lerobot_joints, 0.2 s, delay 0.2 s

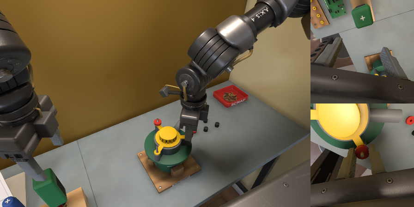R joints 129 1 -112 114 -54 27 -25, 409 -15 960, 0 0 -100, 76 -65 0, 25. L joints 157 45 -129 123 -80 44 40, 386 346 1094, 0 0 -100, 90 -43 0, 74. Torso joints 627. Camera 70 231 1432, 71 -29 -65, -41 -91 -4
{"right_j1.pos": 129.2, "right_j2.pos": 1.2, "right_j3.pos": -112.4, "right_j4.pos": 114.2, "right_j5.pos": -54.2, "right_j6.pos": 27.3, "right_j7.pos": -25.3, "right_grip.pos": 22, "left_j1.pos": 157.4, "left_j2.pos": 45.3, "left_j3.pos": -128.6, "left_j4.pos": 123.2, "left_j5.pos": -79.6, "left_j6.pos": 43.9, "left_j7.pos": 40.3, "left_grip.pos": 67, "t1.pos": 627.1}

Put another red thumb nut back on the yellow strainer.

{"right_j1.pos": 125.8, "right_j2.pos": 2.2, "right_j3.pos": -108.1, "right_j4.pos": 113.9, "right_j5.pos": -60.1, "right_j6.pos": 26.0, "right_j7.pos": 30.8, "right_grip.pos": 0, "left_j1.pos": 157.2, "left_j2.pos": 45.2, "left_j3.pos": -128.6, "left_j4.pos": 123.2, "left_j5.pos": -79.5, "left_j6.pos": 43.8, "left_j7.pos": 40.4, "left_grip.pos": 67, "t1.pos": 627.6}
